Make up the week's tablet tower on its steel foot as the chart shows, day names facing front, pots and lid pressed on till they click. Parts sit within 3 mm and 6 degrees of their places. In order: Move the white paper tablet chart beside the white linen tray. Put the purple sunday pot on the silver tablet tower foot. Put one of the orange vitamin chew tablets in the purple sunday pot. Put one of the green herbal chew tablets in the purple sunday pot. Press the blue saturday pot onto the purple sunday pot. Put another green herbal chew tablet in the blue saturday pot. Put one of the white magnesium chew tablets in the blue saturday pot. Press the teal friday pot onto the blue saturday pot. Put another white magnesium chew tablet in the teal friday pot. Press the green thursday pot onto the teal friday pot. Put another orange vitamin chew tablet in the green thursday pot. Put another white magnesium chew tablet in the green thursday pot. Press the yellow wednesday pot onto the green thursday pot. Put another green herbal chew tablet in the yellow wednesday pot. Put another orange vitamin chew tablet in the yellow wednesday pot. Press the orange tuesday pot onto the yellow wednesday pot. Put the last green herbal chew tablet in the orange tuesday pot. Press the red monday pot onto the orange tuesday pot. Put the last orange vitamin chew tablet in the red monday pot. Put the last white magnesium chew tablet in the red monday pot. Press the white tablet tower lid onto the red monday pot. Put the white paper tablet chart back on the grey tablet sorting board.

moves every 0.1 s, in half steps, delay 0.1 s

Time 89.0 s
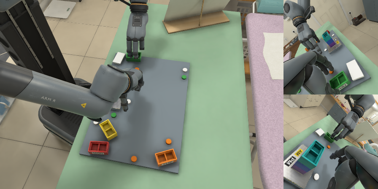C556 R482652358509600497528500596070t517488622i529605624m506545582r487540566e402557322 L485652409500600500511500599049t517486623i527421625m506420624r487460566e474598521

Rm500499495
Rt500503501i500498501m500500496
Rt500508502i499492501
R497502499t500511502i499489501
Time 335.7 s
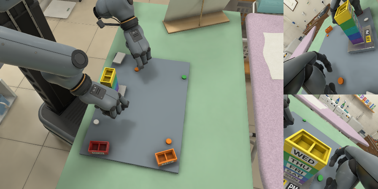C556 R467653342500600501596500471015t517524608i526568609m506544575r487540567e392537322 L488656394508600505453500588015t517476607i526432609m506456575r487459567e468616504

hold
R499516503494500501500
R499534503490500503500
R499548503490500503500
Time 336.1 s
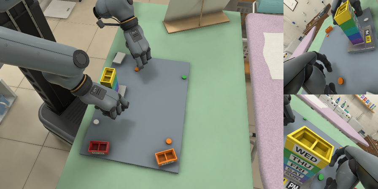C556 R466655342499600498596501472015t517524608i526568609m506544575r487540567e393538322 L488656394508600505453500588015t517476607i526432609m506456575r487459567e468616504

R501552502489500502500
R501544502491500501500
R501528502494500501500
R500518500
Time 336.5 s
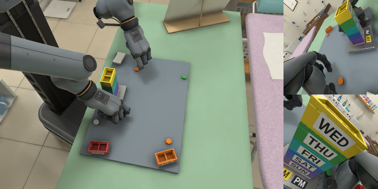C556 R467665343497600492596500472015t517524608i526568609m506544575r487540567e399546322 L488656394508600505453500588015t517476607i526432609m506456575r487459567e468616504

R498514501
hold
hold
hold
R497492499506500499500
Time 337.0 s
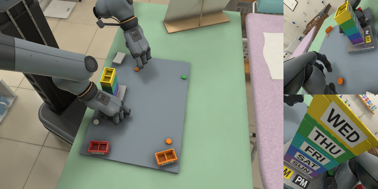C556 R467666342497600491596500472014t517525607i526568608m506544575r487540567e400548322 L488656394508600505453500588015t517476607i526432609m506456575r487459567e468616504

R497476499512500497500
R499452498512500497500
R499438498510500497500
R499446498506500499500
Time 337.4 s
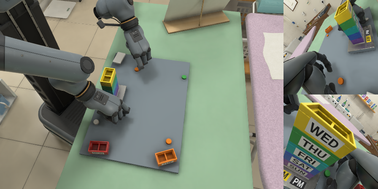C556 R467661342499600497596500471015t517524608i526569609m506544575r487540567e396544321 L488656394508600505453500588015t517476607i526432609m506456575r487459567e468616504

R500464500
R501482502
R500494500
hold
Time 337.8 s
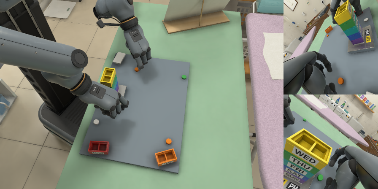C556 R467653342500600500596500471015t517524608i526569609m506544575r487540567e392537321 L488656394508600505453500588015t517476607i526432609m506456575r487459567e468616504

R500500500
R500502500
R501516502496500500500
R503534501491500501500
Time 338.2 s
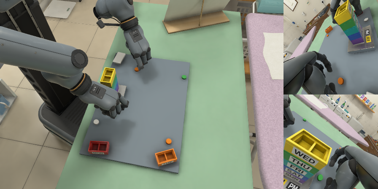C556 R467653342499600500596501471015t517524608i526569609m506544575r487540567e392537321 L488656394508600505453500588015t517476607i526432609m506456575r487459567e468616504

R503550501489500502500
R500554500492500502500
R500544500494500501500
R501528502496500500500
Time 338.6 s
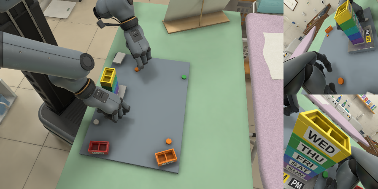C556 R467662342498600494596500472015t517524608i526569609m506544575r487540567e397545321 L488656394508600505453500588015t517476607i526432609m506456575r487459567e468616504

R501518502
R498514501497500499500
R497510499
hold
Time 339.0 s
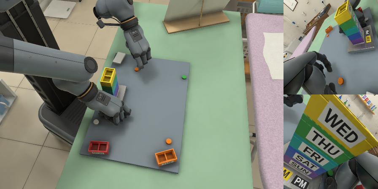C556 R467666342498600491596499472015t517525607i526568609m506544575r487540567e399549322 L488656394508600505453500588015t517476607i526432609m506456575r487459567e468616504

R497510499501500502500
hold
hold
R497494499504500500500i500500501
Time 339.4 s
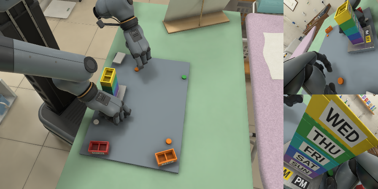C556 R467666342498600491596499472014t517525607i526568608m506544575r487540567e399549322 L488656395508600505453500588015t517476607i526432609m506456575r487459567e468616504

R496476498511500498500
R500452496512500497500
R499438498511500498500
R499444503
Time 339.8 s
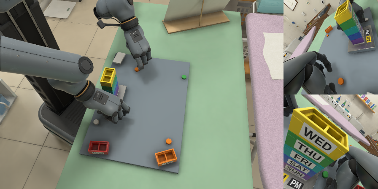C556 R467660342500600498596500471015t517524608i526568609m506544575r487540567e395545321 L488656394508600505453500588015t517476607i526432609m506456575r487459567e468616504

R499462503
R502482499
R502496499
hold
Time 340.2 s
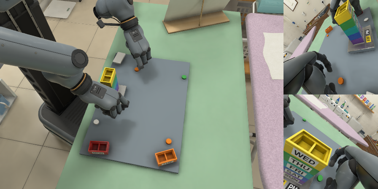C556 R467653342500600499596500471015t517524608i526568609m506544575r487540567e392538321 L488656394508600505453500588015t517476607i526432609m506456575r487459567e468616504

hold
R499516503497500502500
R499534503492500502500
R499548503492500502500
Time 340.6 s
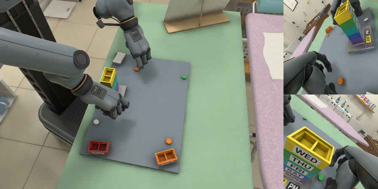C556 R467655343498600498596501471015t517524608i526568609m506544575r487540567e393539321 L488656394508600505453500588015t517476607i526432609m506456575r487459567e468616504

R501554502492500502500
R498544501492500502500
R498528501
R498518501497500499500
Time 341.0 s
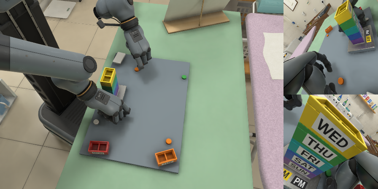C556 R467665343497600492596501471015t517524608i526568609m506544575r487540567e398547321 L489656394508600505453500588015t517476607i526432609m506456575r487459567e468616504

R498514501
R498510501
hold
hold
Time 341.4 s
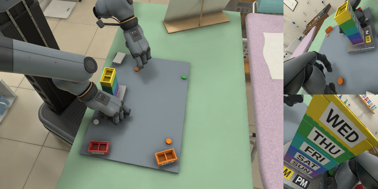C556 R467666343498600491596500471014t517525607i526568608m506544575r487540567e399549321 L488656395508600505453500588015t517476607i526432609m506456575r487459567e468616504

R497494499504500500500
R499476498511500498500
R501450497511500496500e478458499
R497438499510500497500e475448501
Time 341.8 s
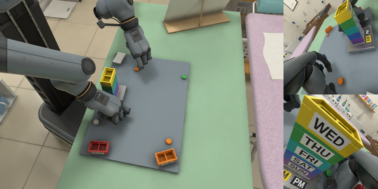C556 R467663342498600496596500471015t517524608i526568609m506544575r487540567e397547321 L489656394508600505453500588015t517476607i526432609m506456575r487459567e468616504

R498446501506500499500
R501464502
R503482501
hold
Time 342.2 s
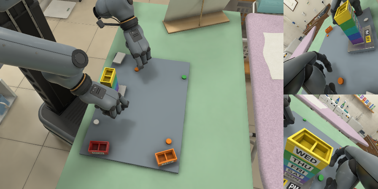C556 R467653343500600500596500471015t517524608i526568609m506544575r487540567e392538321 L488656394508600505453500588015t517476607i526432609m506456575r487459567e468616504

hold
hold
R498516501496500500500
R500534500492500502500
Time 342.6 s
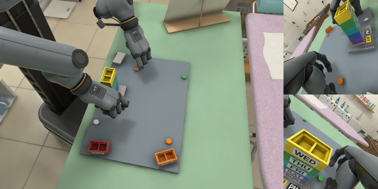C556 R467653342500600499596500471015t517524608i526568609m506544575r487540567e392538321 L488656394508600505453500588015t517476607i526432609m506456575r487459567e468616504

R500548500490500503500
R502552499490500503500
R500544500492500502500
R499528503
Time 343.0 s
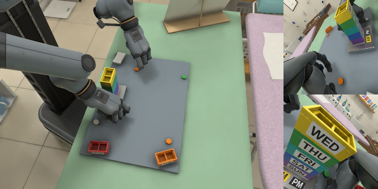C556 R467664342497600493596501471015t517524608i526568609m506544575r487540567e397545322 L489656394508600505453500588015t517476607i526432609m506456575r487459567e468616504

R498518501497500499500
R499514498
hold
R497508499
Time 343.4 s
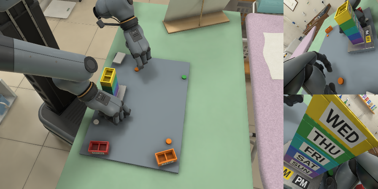C556 R467666342498600491596500471014t517524607i526568608m506544575r487540567e399548322 L488656395508600505453500588015t517476607i526432609m506456575r487459567e468616504

hold
hold
R497492499504500500500
R499476498511500498500
R501452497512500497500
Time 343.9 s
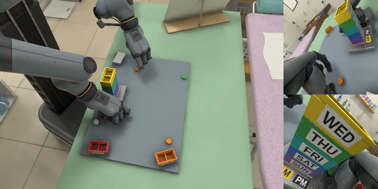C556 R467665343498600494596500471015t517524608i526568609m506544575r487540567e398548321 L488656394508600505453500588015t517476607i526432609m506456575r487459567e468616504

R497438499511500496500
R498444501e479454503
R498462501e492464507
R503482501e499482505
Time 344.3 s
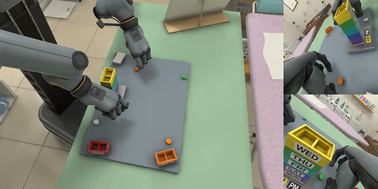C556 R466654342500600500596499471015t517524608i526568609m506544575r487540567e392539321 L488656394508600505453500588015t517476607i526432609m506456575r487459567e468616504

R502496499e498494501
hold
hold
R501516502497500502500
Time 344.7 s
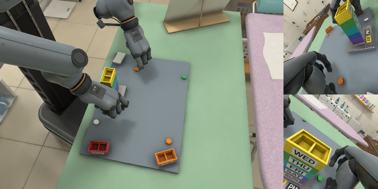C556 R467653342500600500596500471015t517524608i526568609m506544575r487540567e392537321 L489656394508600505453500588015t517476607i526432609m506456575r487459567e468616504

R501536502492500502500
R501550502490500503500
R500554500490500503500
R500544500492500502500
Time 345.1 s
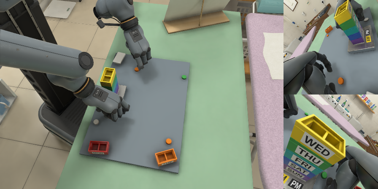C556 R467661342498600494596500471015t517524608i526568609m506544575r487540567e396542322 L488656394508600505453500588015t517476607i526432609m506456575r487459567e468616504

R498530501
R498518501497500499500
R500512500
R498510501
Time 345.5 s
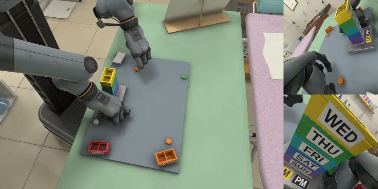C556 R467666342497600491596500471015t517524608i526568609m506544575r487540567e399548322 L488656394508600505453500588015t517476607i526432609m506456575r487459567e468616504

hold
hold
R497494499505500501500
R499476498511500498500i500501501
R501452497512500497500
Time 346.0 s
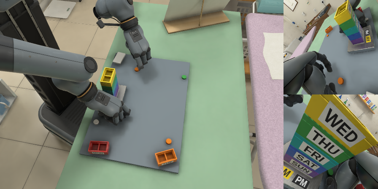C556 R467666342497600493596500471015t517524608i526568609m506544575r487540567e399548322 L488656394508600505453500588015t517476607i526432609m506456575r487459567e468616504

R497438499512498497500
R500444500
R500462500
R502482499
